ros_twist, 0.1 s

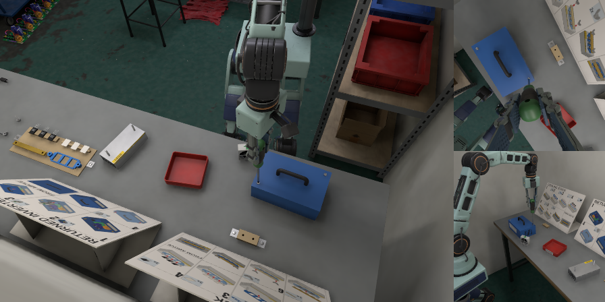R 578 36 244, 1 0 -100, 89 -46 1, 30. Base. Camera 976 63 875, -52 -14 -84, -18 98 -5

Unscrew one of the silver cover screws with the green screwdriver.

twist: {linear: {x: 0.007, y: 0.003, z: 0.000}, angular: {x: -0.01, y: -0.01, z: 2.19}}
gripper: {position: 0.000}
cmd_vel: {linear: {x: 0.000, y: 0.000}, angular: {z: 0.00}}
